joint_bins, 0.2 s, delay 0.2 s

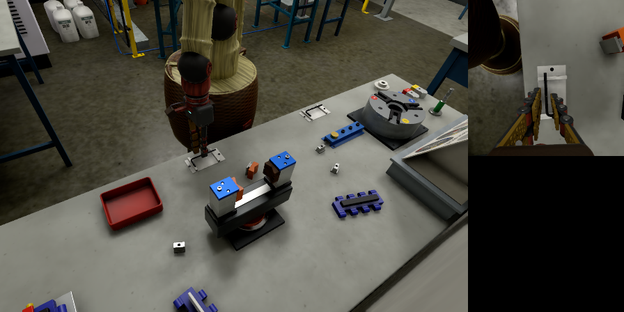R joints 59 -5 40 119 10 22 -140, 243 -316 38, 9 -3 -100, 94 -32 9, 18. Torso joints 207. Camera 684 -769 692, -39 56 -73, 78 63 7

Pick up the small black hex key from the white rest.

128 128 128 128 128 128 128 35 128
